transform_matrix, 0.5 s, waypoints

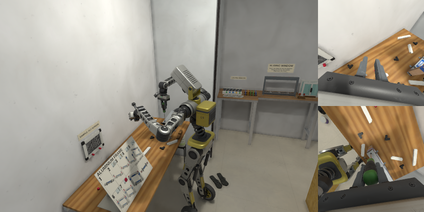R 321 58 368, 0 0 -100, 100 -9 0, 28. L 412 376 360, 72 -26 -64, -48 -86 -19, 22. Base. Camera -650 1351 1061, 57 -72 -39, -80 -60 -6
right matrix: 0.093 0.996 0.000 0.321 0.996 -0.093 0.004 0.058 0.004 0.000 -1.000 0.368; gripper: 0.028
left matrix: 0.502 -0.480 0.720 0.412 -0.446 -0.856 -0.261 0.376 0.741 -0.190 -0.644 0.360; gripper: 0.022
base: 0.000 0.000 0.000

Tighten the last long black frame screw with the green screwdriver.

right matrix: 0.923 0.385 0.001 0.321 0.385 -0.923 0.002 0.057 0.002 -0.002 -1.000 0.366; gripper: 0.000
left matrix: 0.502 -0.480 0.719 0.413 -0.446 -0.856 -0.261 0.376 0.741 -0.190 -0.644 0.360
